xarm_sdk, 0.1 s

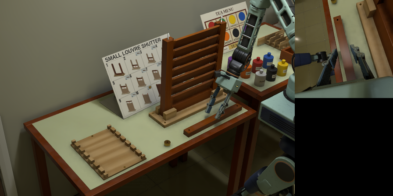R 385 93 60, -1 52 -86, 100 2 0, 48. Base. Camera -685 1302 1169, 66 -51 -55, -61 -80 1
arm.set_servo_cartesian([385.4, 92.9, 60.1, -179.8, -31.2, 90.9])
arm.set_gripper_position(298)
base.move(0.0, 0.0, 0.0)

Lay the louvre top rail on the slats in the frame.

arm.set_servo_cartesian([384.9, 107.1, 37.1, -180.1, -31.1, 90.8])
base.move(0.0, 0.1, 0.0)
